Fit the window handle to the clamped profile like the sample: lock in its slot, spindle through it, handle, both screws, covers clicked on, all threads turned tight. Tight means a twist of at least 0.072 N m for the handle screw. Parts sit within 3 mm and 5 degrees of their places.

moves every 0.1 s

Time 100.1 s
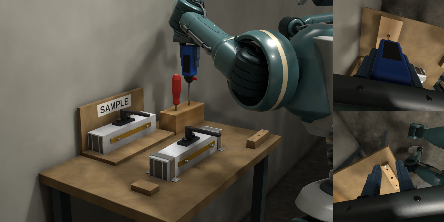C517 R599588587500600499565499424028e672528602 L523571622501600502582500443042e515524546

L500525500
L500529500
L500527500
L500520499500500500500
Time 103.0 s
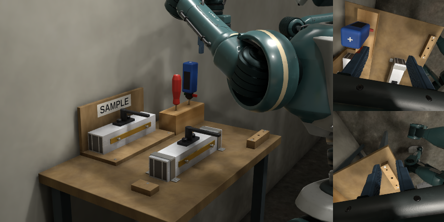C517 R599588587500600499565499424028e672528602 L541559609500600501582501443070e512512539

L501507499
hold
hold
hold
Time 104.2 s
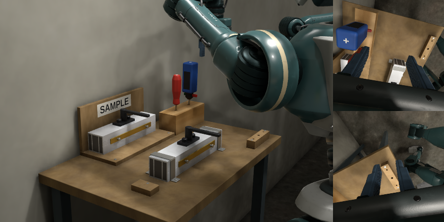C517 R599588587500600499565499424028e672528602 L541560609500600501582500443070e512513539

done
